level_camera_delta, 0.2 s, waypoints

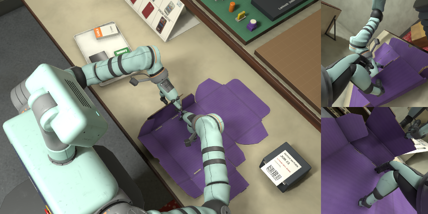R 99 1299 705, -1 100 3, -45 -3 89, 81, tips 13 -9 102, 18 89 104, 4 90 105. L 38 1191 730, 12 99 -12, -71 17 68, 22, tips 13 -15 91, 13 -63 92, 5 -37 62. Base. Camera 1312, 0 85 52, 100 0 0

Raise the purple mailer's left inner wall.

R501508499500500500490t502504501m500498501 L485496521502500502499t501500499i500500500m500500500 B500500500
